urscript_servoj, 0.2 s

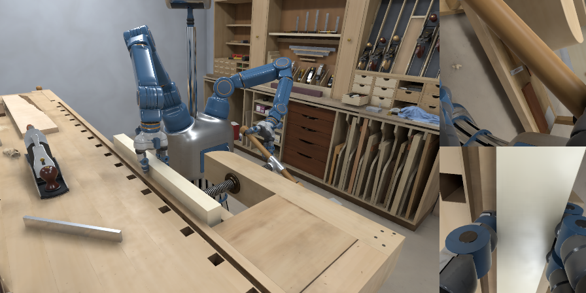R joints 29 23 0 94 -26 54 -107, 427 -466 955, 0 -7 -100, -2 100 -7, 37, tips 0 -19 122, 12 40 126, -16 40 126. L joints 51 53 49 125 34 12 23, 443 34 907, 27 -85 -46, -36 -53 77, 115, tips 0 77 112, 15 -71 117, -15 -71 117. Torso joints 138. Camera 1182 -802 1360, -71 59 -39, 63 77 1
servoj([0.5104, 0.3935, -0.0028, 1.6364, -0.4564, 0.9394, -1.8598]) # right
rq_move(173) # right
set_thumb([0.000, -0.019, 0.122]) # right
set_index([0.012, 0.040, 0.126]) # right
set_middle([-0.016, 0.040, 0.126]) # right
servoj([0.8923, 0.9163, 0.8616, 2.1747, 0.5971, 0.2151, 0.4035]) # left
rq_move(0) # left
set_thumb([0.000, 0.077, 0.112]) # left
set_index([0.015, -0.071, 0.117]) # left
set_middle([-0.015, -0.071, 0.117]) # left
set_torso([0.138])

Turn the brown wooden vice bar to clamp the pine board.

servoj([0.5111, 0.3807, 0.0037, 1.6359, -0.4439, 0.9558, -1.8686]) # right
rq_move(201) # right
set_thumb([0.000, -0.005, 0.117]) # right
set_index([0.013, 0.037, 0.126]) # right
set_middle([-0.016, 0.038, 0.126]) # right
servoj([0.9126, 0.9422, 0.8677, 2.1954, 0.5590, 0.1680, 0.3442]) # left
rq_move(11) # left
set_thumb([0.000, 0.061, 0.120]) # left
